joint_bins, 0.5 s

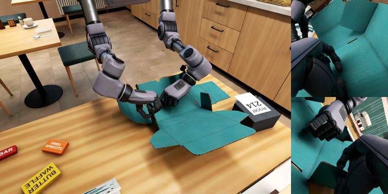R joints 40 0 65 52 -79 -93, 673 -114 66, 42 25 -88, 1 96 27, 0, tips 12 32 109, 21 45 108, 5 46 69, -11 40 59, -27 38 54. L joints 36 -14 60 37 -83 -73, 583 -14 3, 0 -24 -97, -17 96 -23, 5, tips 16 -32 107, 22 -61 109, 5 -44 74, -11 -40 66, -27 -38 60. Torso joints 438. Base. Camera 1101 -300 567, -71 25 -66, 36 93 -4

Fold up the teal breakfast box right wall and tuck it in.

93 128 177 127 120 139 0 128 128 128 128 128 128 128 129 124 128 129 127 128 130 125 128 128 128 128 128 128 23 128 128 129 128 128 128 128 128 128 128 128 128 128 128 128 128 128 128 128
